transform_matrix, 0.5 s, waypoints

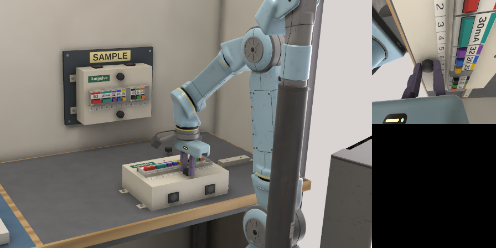R 389 -57 88, 0 0 -100, 99 -17 0, 23. Base. Camera -511 980 621, 63 -72 -28, -75 -66 4
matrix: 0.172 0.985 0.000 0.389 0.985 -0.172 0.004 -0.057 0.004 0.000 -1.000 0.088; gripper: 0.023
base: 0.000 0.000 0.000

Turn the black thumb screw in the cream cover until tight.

matrix: 0.930 0.367 0.000 0.382 0.367 -0.930 0.002 -0.066 0.001 -0.002 -1.000 0.088; gripper: 0.019
